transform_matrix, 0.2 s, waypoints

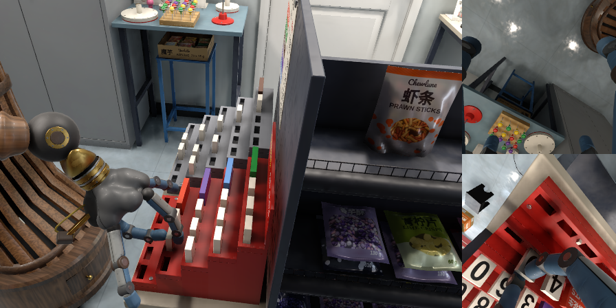R 794 -324 78, 57 9 -82, -19 98 -3, 195, tips 0 -142 158, -11 0 159, 0 140 160, -31 1 185. L 426 613 404, 0 0 -100, 0 -100 0, 195, tips 0 110 179, 110 0 179, 0 -110 179, -110 0 179. Camera 1040 -727 665, -21 75 -62, 96 29 4
right matrix: -0.798 -0.191 0.571 0.794 -0.171 0.981 0.089 -0.324 -0.578 -0.026 -0.816 0.078; gripper: 0.195; thumb: 0.000 -0.142 0.158; index: -0.011 0.000 0.159; middle: 0.000 0.140 0.160; ring: -0.031 0.001 0.185
left matrix: 1.000 0.000 -0.002 0.426 0.000 -1.000 0.001 0.613 -0.002 -0.001 -1.000 0.404; gripper: 0.195; thumb: 0.000 0.110 0.179; index: 0.110 0.000 0.179; middle: 0.000 -0.110 0.179; ring: -0.110 0.000 0.179

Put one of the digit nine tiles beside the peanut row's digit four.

right matrix: -0.798 -0.192 0.571 0.794 -0.172 0.981 0.090 -0.324 -0.577 -0.026 -0.816 0.078; index: -0.010 0.000 0.160; middle: 0.000 0.140 0.161; ring: -0.035 0.001 0.185
left matrix: 1.000 0.000 -0.001 0.426 0.000 -1.000 0.000 0.612 -0.001 0.000 -1.000 0.404
